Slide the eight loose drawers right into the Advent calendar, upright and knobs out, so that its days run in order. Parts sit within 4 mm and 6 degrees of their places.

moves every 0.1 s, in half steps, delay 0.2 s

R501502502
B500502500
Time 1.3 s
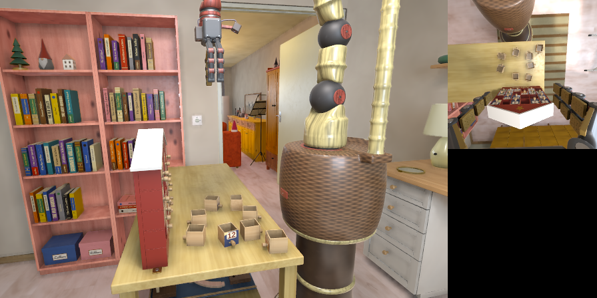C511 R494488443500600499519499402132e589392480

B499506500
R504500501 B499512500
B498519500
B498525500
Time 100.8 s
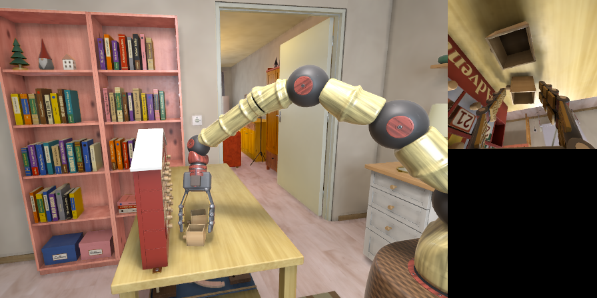C511 R477601431497588453600500493078e561494415

hold
hold
hold
hold
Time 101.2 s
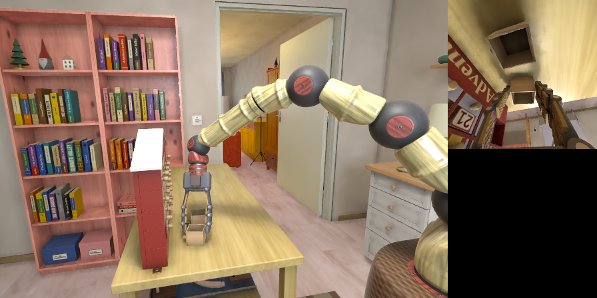C511 R477601431497588453600500493057e561494415

hold
R502498499
R505488497
R507478498500504500500
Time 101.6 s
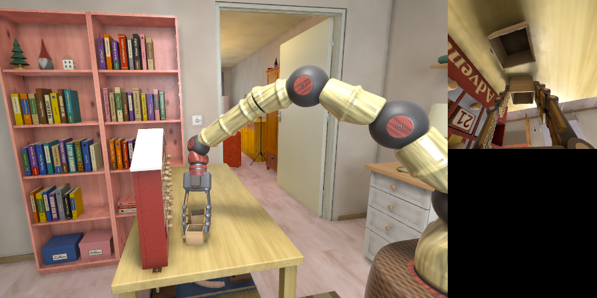C511 R477601431497588453600500493054e561494415

R515476498500520500500
R521480497500540500500
R526486496500552500500
R523492497502558500500
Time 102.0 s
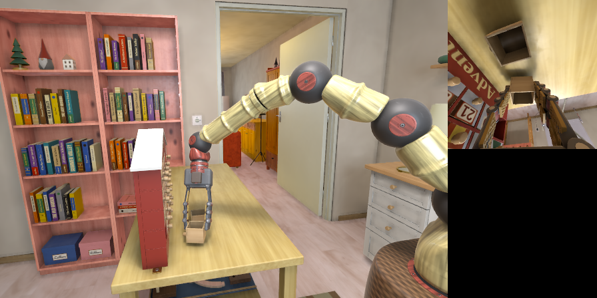C511 R479598431494588454599500487054e564490414

R523498497500562500500
R521498499500562500500
R523500499500560500500
R523502497500560500500
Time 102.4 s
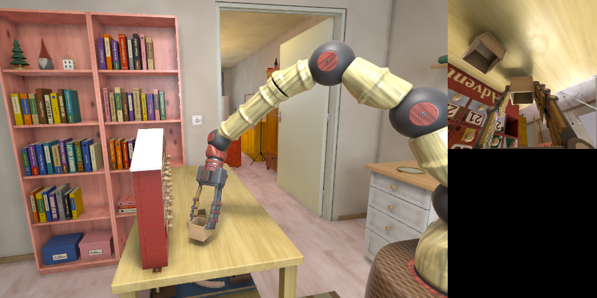C511 R483596431475588460585500447054e575479410

R523504497502558500500
R521508497502550500500
R519514498500538500500
R519520498500524500500
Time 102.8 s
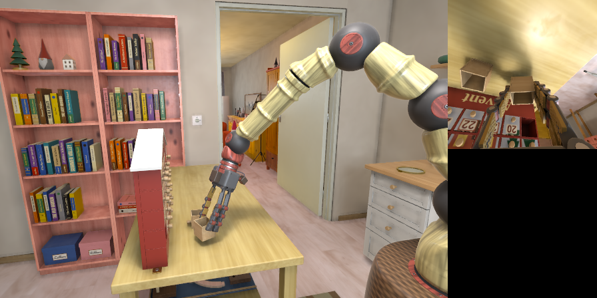C511 R488596431460588475553500415054e585471403

R513520499500512500500
R507518498
R502512499
hold
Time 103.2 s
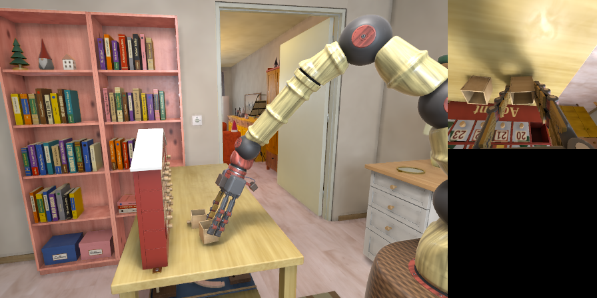C511 R491600431456588484535500406054e588470401

R502500499
hold
R502500499500500500516
hold
hold
